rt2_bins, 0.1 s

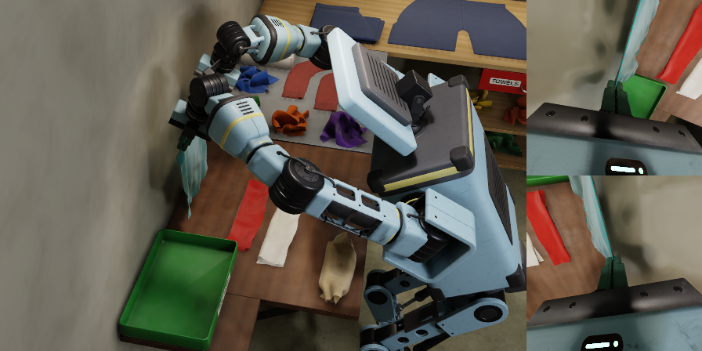R 682 -83 336, 38 8 -92, 92 -1 38, 2. L 684 116 335, 38 -8 -92, -92 -2 -38, 2. Base. Camera 260 1348 1387, 13 -74 -67, -98 -20 3

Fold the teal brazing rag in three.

0 128 128 128 128 128 128 255 128 128 128 128 128 128 255 128 128 128
